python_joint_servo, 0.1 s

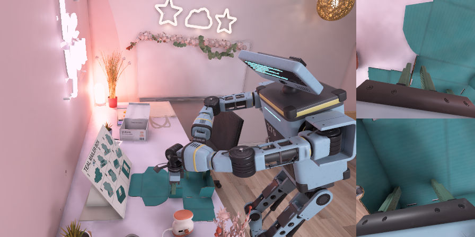R joints 99 16 -106 84 78 -69 -16, 483 -52 15, 0 0 -100, 100 -3 0, 79. L joints 97 8 -92 48 81 -77 41, 617 96 53, 0 1 -100, -2 -100 -1, 24. Torso joints 444. Base. Camera 706 1017 839, -9 -91 -40, -100 8 5
right.servo_j([1.725, 0.280, -1.848, 1.474, 1.366, -1.210, -0.280])
right.gripper.move(0.079)
left.servo_j([1.701, 0.142, -1.608, 0.844, 1.421, -1.352, 0.708])
left.gripper.move(0.024)
torso.move(0.444)
base.move(0.000, 0.000, 0.000)

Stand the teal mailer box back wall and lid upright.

right.servo_j([1.711, 0.277, -1.860, 1.468, 1.344, -1.192, -0.272])
right.gripper.move(0.080)
left.servo_j([1.703, 0.130, -1.606, 0.820, 1.425, -1.360, 0.695])
left.gripper.move(0.020)
